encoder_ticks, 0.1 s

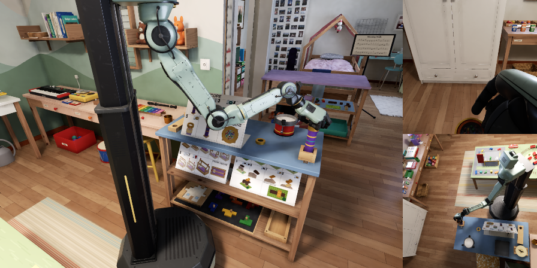R joints 0 26 90 -12 -71 64, 806 -5 197, 41 36 -84, 60 -80 -5, 38, tips 18 17 138, 20 95 139, 8 53 88, -13 49 78. Torso joints 650. Base. Camera 109 -903 665, 12 88 -46, 99 -15 -2
2048,2343,3068,1915,1241,2781,38,18,17,138,20,95,139,8,53,88,-13,49,78,650,0,0,2048

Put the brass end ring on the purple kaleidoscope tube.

2048,2342,3071,1916,1238,2781,38,19,16,139,20,95,140,8,52,89,-13,49,80,650,0,0,2048
